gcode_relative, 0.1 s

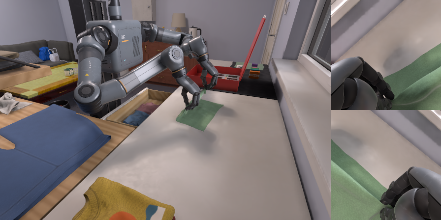R 502 -173 846, -16 2 -99, 98 -8 -16, 0, tips 16 46 120, 24 57 124, 6 57 124, -13 54 121. L 540 51 858, -17 1 -99, -98 9 17, 0, tips 15 -46 120, 24 -56 124, 6 -56 124, -13 -51 121. Base. Camera 673 -876 1199, -33 82 -47, 93 37 0

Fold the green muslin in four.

T1 G91 G1 X2.1 Y-1.2 Z-2.6 A0.1 B0.3 C0.0 S0.0
T2 G91 G1 X5.5 Y-1.2 Z-3.5 A0.1 B0.6 C-0.3 S0.0
